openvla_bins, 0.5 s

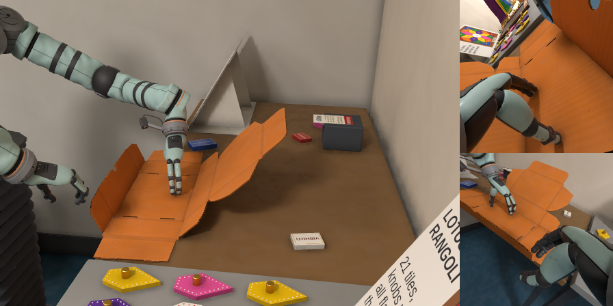R -321 86 996, -4 64 76, 99 -5 10, 35, tips 13 15 105, 17 63 105, 4 63 105. L -137 72 1243, -1 93 36, -18 -36 92, 77, tips 13 4 104, 18 -86 105, 3 -85 106. Base. Camera 556, 2 -92 -38

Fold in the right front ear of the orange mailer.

139 153 163 145 130 133 106 128 128 128 128 128 128 128 127 128 128 128 128 128 128 128 193 128 128 128 128 128 128 128 128 128 128 128 128
